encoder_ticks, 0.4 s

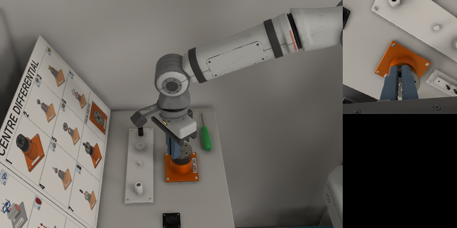R joints 2 22 92 0 66 -39, 600 -17 78, 0 0 -100, 60 -80 0, 5. Torso joints 250. Base. Camera 595 675 794, 1 -76 -65, -100 0 -2
2069,2300,3091,2049,2800,1603,5,250,0,0,2048

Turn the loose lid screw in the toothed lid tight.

2073,2302,3088,2051,2800,1784,0,250,0,0,2048
